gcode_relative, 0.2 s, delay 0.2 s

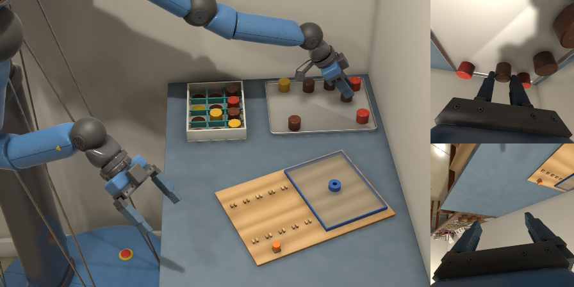R 405 -289 225, 72 -26 -64, 35 94 0, 94. L 743 426 51, 52 13 -85, -25 97 0, 34. Base. Camera 798 -1248 1358, -20 71 -68, 97 23 -4

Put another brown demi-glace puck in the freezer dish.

T2 G91 G1 X-17.8 Y-5.7 Z24.4 A-0.2 B0.5 C2.2 S32.5
